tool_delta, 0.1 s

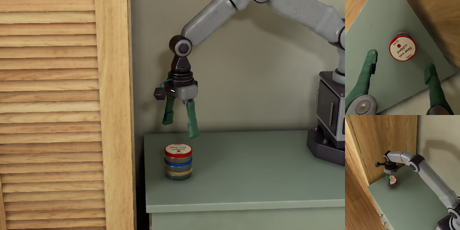R 20 571 1401, 0 100 0, -59 0 81, 100. Camera 709, 0 36 93, 100 0 0

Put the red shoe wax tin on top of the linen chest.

R505495521500501492500
